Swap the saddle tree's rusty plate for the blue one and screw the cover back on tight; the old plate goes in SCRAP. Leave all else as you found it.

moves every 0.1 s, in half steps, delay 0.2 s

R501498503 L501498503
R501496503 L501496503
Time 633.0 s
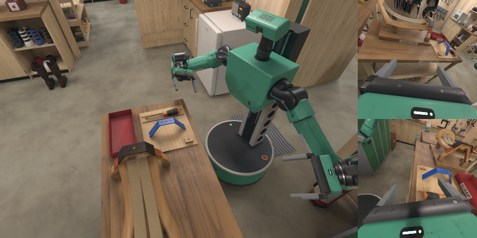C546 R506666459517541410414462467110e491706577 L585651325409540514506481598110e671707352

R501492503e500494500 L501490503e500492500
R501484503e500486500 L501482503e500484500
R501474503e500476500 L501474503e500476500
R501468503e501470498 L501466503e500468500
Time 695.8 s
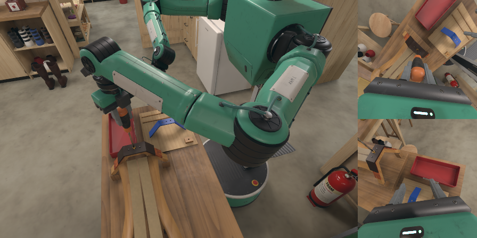C546 R456642413453577456431500573066e464577526 L454609353499600500558500581029e535572309

L503502507498384499500e494492506
L501502506498384499500
L501502506499386497500
L500502504499386497500
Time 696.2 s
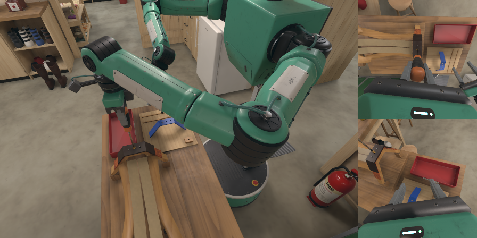C546 R456642413453577456431500573066e464577526 L454609354499600500479500598029e535571309

L500502504499384497500
L501502503498384499500
L501502503498384499500
L499502502500384500500
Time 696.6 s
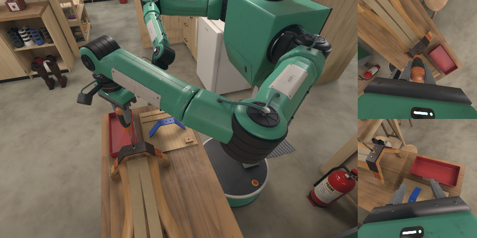C546 R456642413453577456431500573066e464577526 L454609355500600500414500550029e534570310

L499502502500392500500
L500494500500432500500
L502486501501482498500
L503486502501542498500
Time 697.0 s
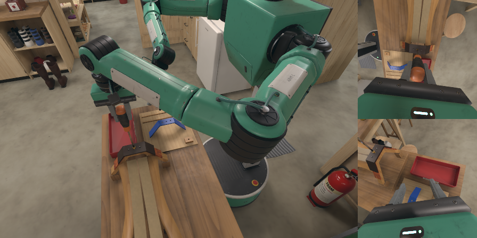C546 R456642413453577456431500573066e464577526 L453609355500600500404500471029e534570310

L507492504500588500500
L508496502500610500500e496500502
L506496501502614501500e500498500
L506498501502616501500
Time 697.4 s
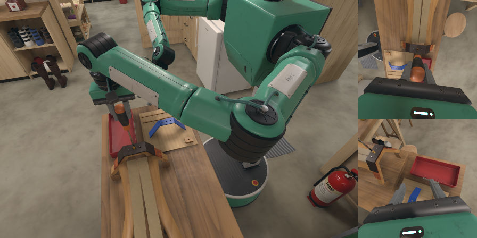C546 R456642413453577456431500573066e464577526 L453607355500600500400500491029e533570311

L507500500500614500500
L506498499500614500500
L504496498502616501500
L504496498502616501500
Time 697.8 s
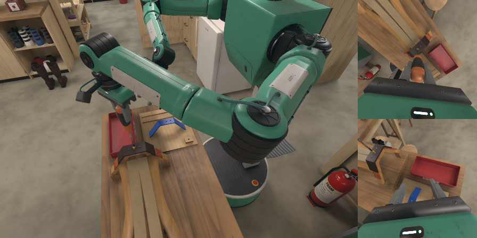C546 R456642413453577456431500573066e464577526 L454607355500600500426500568029e534570310

L504496498502616501500
L504498498500614500500
L502498497500614500500
L499498497501616498500e495498504
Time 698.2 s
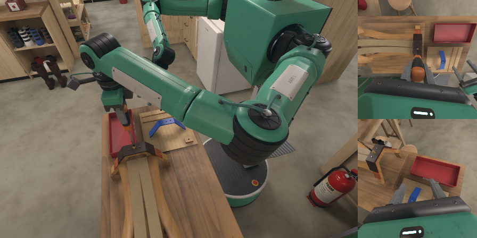C546 R456642413453577456431500573066e464577526 L455607354500600500501500600029e534571309

L498498499503616499500
L499498502502616501500
L500498500502614501500
L498496499500616500500
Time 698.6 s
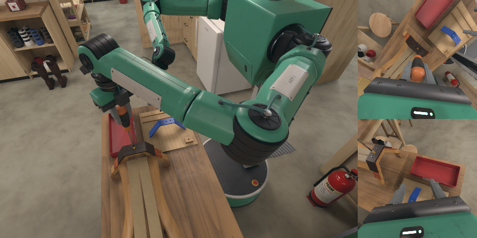C546 R456642413453577456431500573066e464577526 L454607353500600500575500566029e534571309

L497496501500616500500
L498498503500614500500
L500498504503614499500
L500498504503614499500
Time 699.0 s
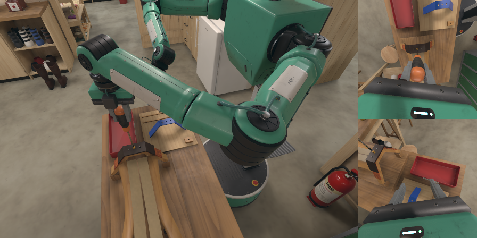C546 R456642413453577456431500573066e464577526 L453607352500600500599500489029e534572310

L500496504500616500500e494496506
L499496506500616500500
L500496507500608500500
L501498506502570501500
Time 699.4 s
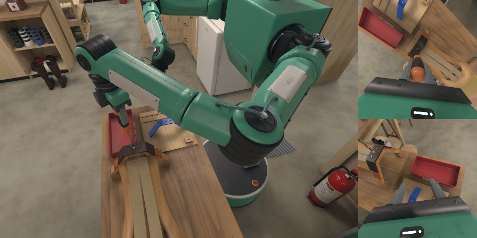C546 R456642413453577456431500573066e464577526 L453608353500600500558500419029e533572310

hold
L502498501500504500500
hold
hold
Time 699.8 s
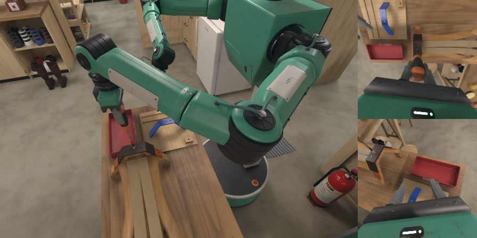C546 R456642413453577456431500573066e464577526 L452607354500600501511501401029e533572311

L503504502
L503510502500492500500
L504508500500454500500
L504502498498414499500
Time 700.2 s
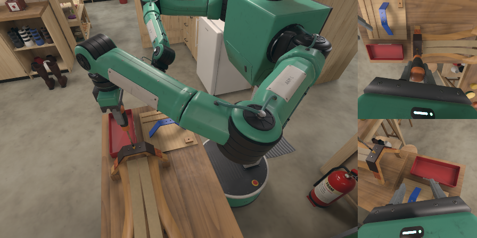C546 R456642413453577456431500573066e464577526 L452608354500600500510500401029e533573311

L504500498498392499500
L506500499497388501500
L506500499497388501500
L507500497497388501500e500498500
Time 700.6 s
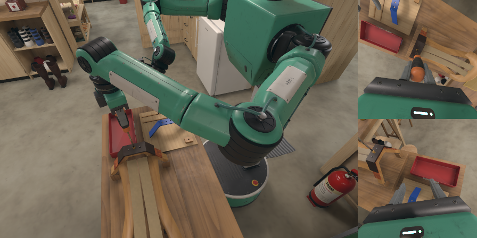C546 R456642413453577456431500573066e464577526 L453609353500600501558500419029e533573310

L507500497498388499500
L507500500498386499500
L508500502498386499500
L508500502497388498500
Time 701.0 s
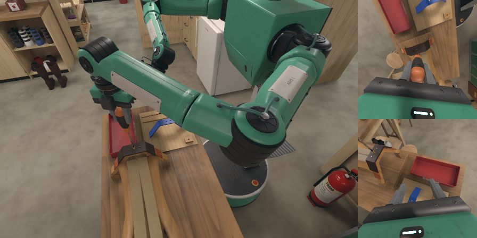C546 R456642413453577456431500573066e464577526 L453609353500600501599500486029e534573310

L508500502497388498500e495496504
L507500504497388498500e495494504
L507500504497388498500e495496504
L507500504497386498500e494494506
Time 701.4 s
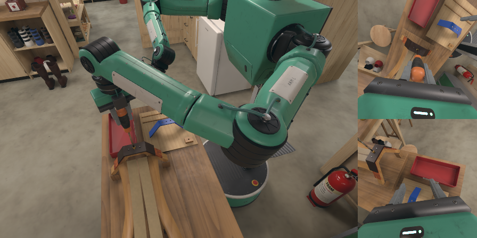C546 R456642413453577456431500573066e464577526 L454609353499600501577500563029e535573309

L504500505498386499500
L504500505499388497500
L503500507498388496500
L501500506498388496500
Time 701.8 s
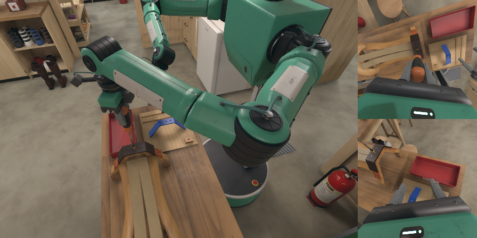C546 R456642413453577456431500573066e464577526 L455609354499600500506500600029e535572309

L501500506499388497500
L502500504498386499500
L501500503498386499500
L499500502499388497500
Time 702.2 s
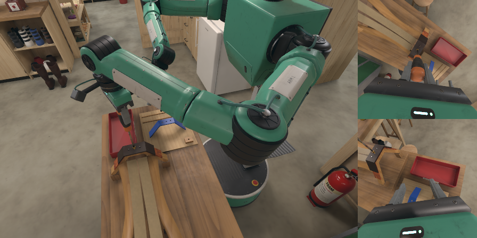C546 R456642413453577456431500573066e464577526 L454609355500600500432500573029e534571310

L499500502499386497500
L499500502498386499500
L499500502498388499500e495496504
L500500500498396499500
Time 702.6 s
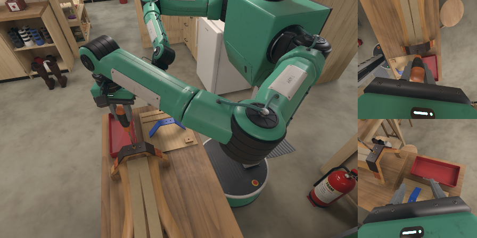C546 R456642413453577456431500573066e464577526 L453609355500600500400500500029e534571310

L500492500498432499500
L502484501500474500500
hold
L503490502500500500500
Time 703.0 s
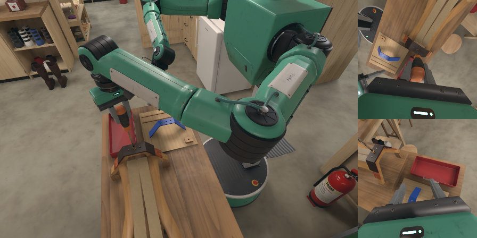C546 R456642413453577456431500573066e464577526 L453609355500600500423500436029e533570310

hold
hold
L507482497501502503500
L513464489500504504500
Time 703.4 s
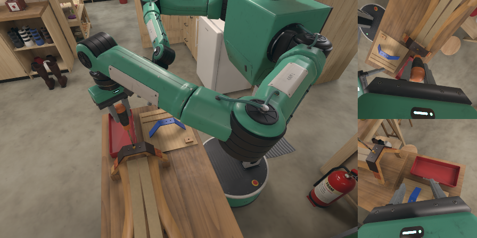C546 R456642413453577456431500573066e464577526 L453607354500600500424500434029e533569311

L528450470500506512500
R504498498 L543450453498510518500
R503496480500506500500 L555454437497512524500
R502494459500514500500 L563462428496514526500
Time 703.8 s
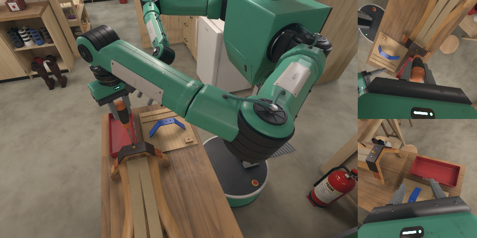C546 R456642413453577456431500573066e464577526 L455601352496600500423497436029e537567308

R502494431500524500500 L564470422497514528500
R500492411502532501500 L564478422496516530500
R502490398500538500500 L564486422494516529500
R501490395500540500500 L566490423492514528500
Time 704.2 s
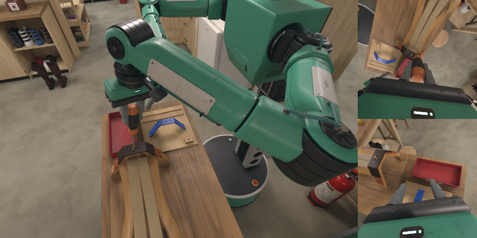C546 R456641405450577460438500579066e463578515 L467593337477597499419480444029e558568296

R501492395499536502500 L565494425491514530500
R504492394499532502500 L564498426491514530500
R504496394499524502500 L558504432492514528500
R501502395500514500500 L548506440493512524500
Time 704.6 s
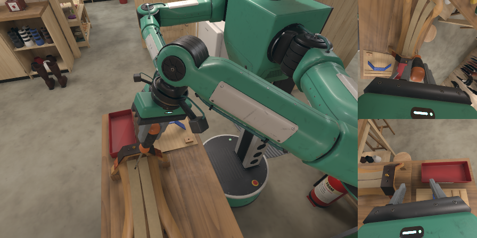C546 R456640382441577476462500593066e465580485 L481591320456590497420460455029e586573289

R495518408500506500500 L534508455494508517500
R488532427 L522506471495504511500
R483542459 L511502490496502507500
R482544484 L504498500
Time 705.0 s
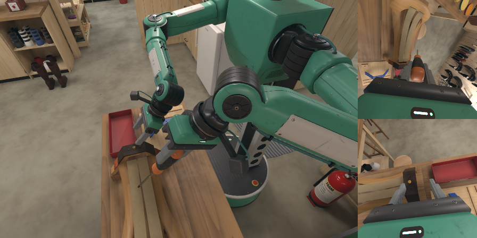C546 R456641360438577484474499597066e475583460 L491593306441581497425444464029e610576289

R483538497
R488532500e508516491
R494518501
L503498502502500501500
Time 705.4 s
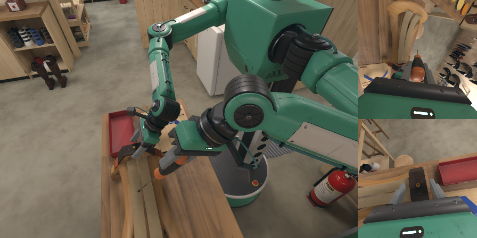C546 R452650354438577484474500597066e479589454 L492594305439579496427441466029e613576290

hold
hold
hold
hold
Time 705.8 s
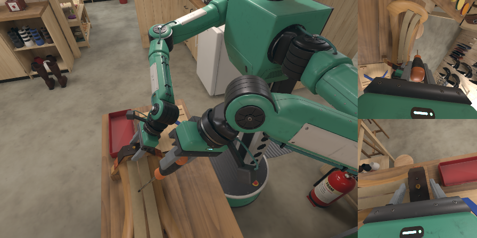C546 R452653354438577483474500596066e480590454 L493594304439579496427441465029e614576290

L501496503
R502498504 L500496504
hold
hold
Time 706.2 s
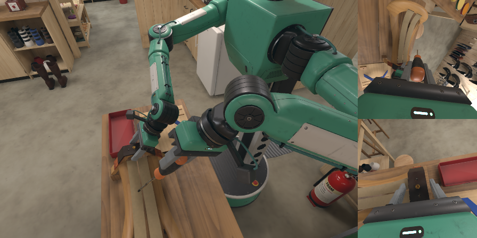C546 R452653354438577483474500596066e480590454 L492594305439579496427441465029e614576290

hold
R502496504500500500467
hold
hold
hold
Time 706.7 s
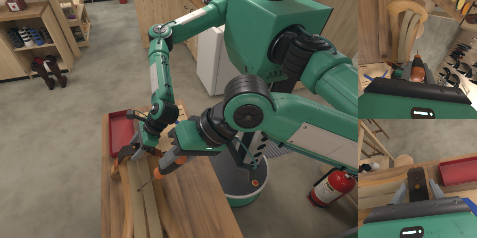C546 R452653354438577483474500596051e479590454 L492594305439579496427441465029e613576289

R501496503
R502494504
R501490506
R502486504
R501484503
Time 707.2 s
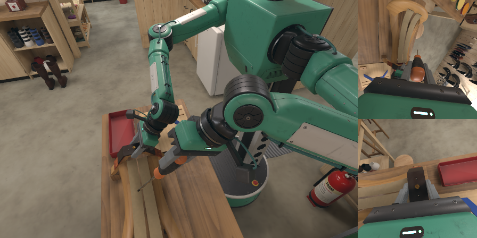C546 R452652354438577483474500596046e479590454 L492594305439579496427441465029e613576289

R501484503
R501486503
R502486504
R502488504
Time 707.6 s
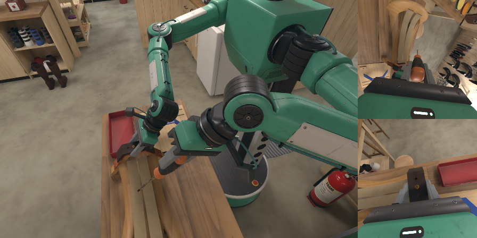C546 R451650354438577483474500596046e479588455 L492594305439579496427441465029e613576289

hold
hold
hold
R498484518
R494474536
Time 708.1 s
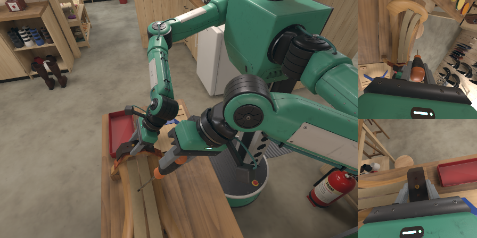C546 R451648354438577483474500596046e479587455 L492594305439579496427441465029e613576289

R487478567
R488496589
R513518597
R547536588e477510556
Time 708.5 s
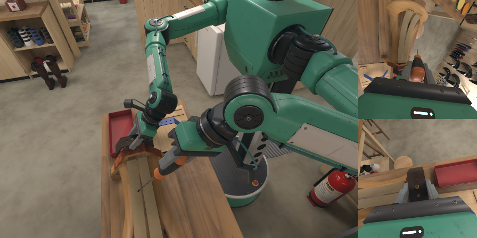C546 R450645361438577483474500596046e474585462 L492594305439579497427441465029e613576289

R574546571
R584550558
R589558554
R585562552
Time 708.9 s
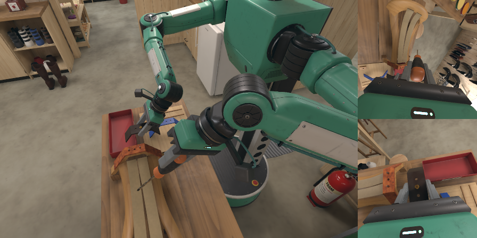C546 R457651379438577483473500596046e469587476 L492594305439579496427441466029e613576290

R577570547
R565582540500500500500
R543592526
R520594513
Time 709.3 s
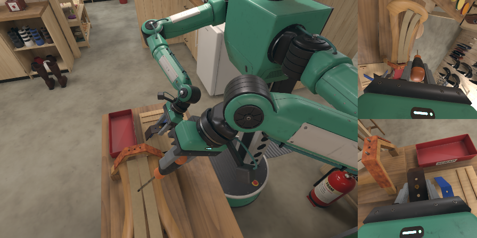C546 R475665389438577483474500596046e469595478 L492594305439579497427441465029e613576289

R507580504
R503560502
R501536503
R502522504 L502496504
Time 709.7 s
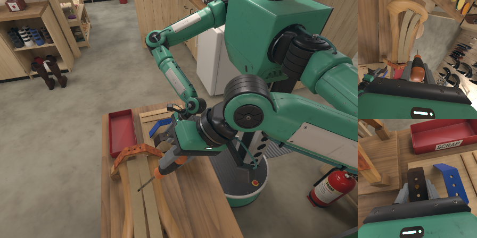C546 R480684392438577483474500596046e472607477 L492594305439579496427441465029e613576289

hold
hold
hold
R501500503500500500514
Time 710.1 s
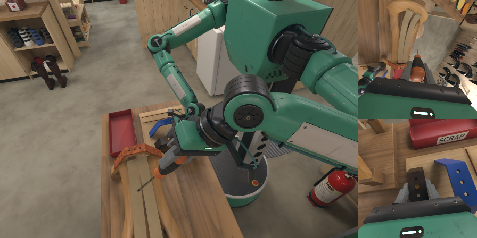C546 R480690392438577483473500596046e474611477 L492594305439579496427441465029e613576289

hold
hold
hold
R502494501
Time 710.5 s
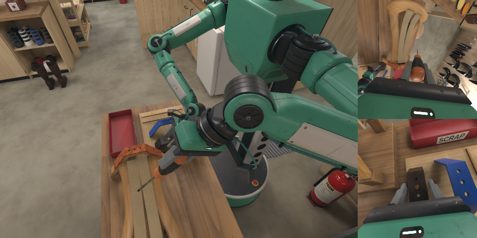C546 R480690392438577483473500596060e474611477 L492594305439579496427441465029e613576289

R508478502
R511458505e493474496
R512432503
R510412499
R500400488499500497500
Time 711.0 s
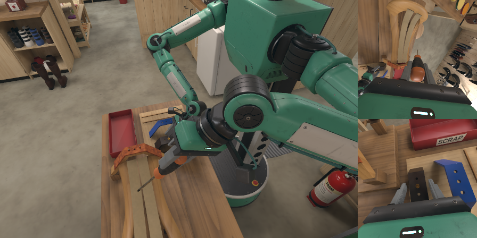C546 R481686392438577483473500596060e473608477 L492594305439579497427441465029e613576289

R485396479501500494500
R475396468501500494500
R471402463501500494500
R465410453
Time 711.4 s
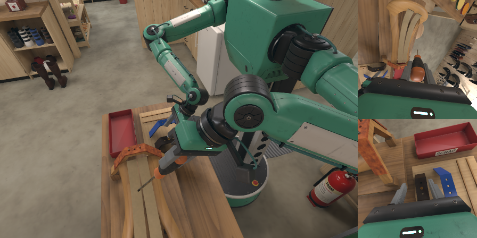C546 R481666390440578483473500596060e470597477 L492594305439579496427441465029e613576289

R457420443502500497500
R451438430502500497500
R445454422500500496500
R441474417
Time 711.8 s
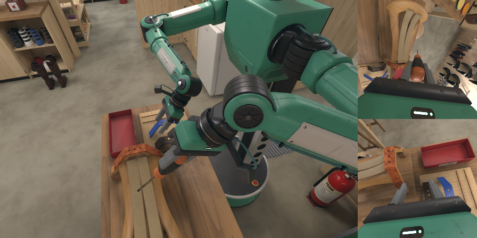C546 R473647380443581484473500596060e470587473 L492594305439579496427441465029e613576289

R438492417
R446518432
R456536450
R469544474
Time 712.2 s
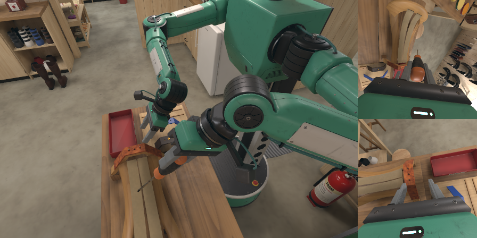C546 R461642362445582485474500596060e475584461 L492594305439579496427441465029e613576289

R480544490
R488540500
R493532500
R496518502
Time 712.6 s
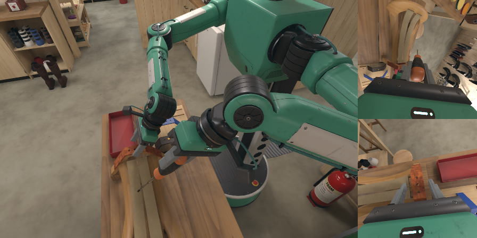C546 R453650355445582485474500596060e479589455 L492594305439579496427441465029e613576289

R499504502500500500500
R501498503
hold
R502498504500500500463
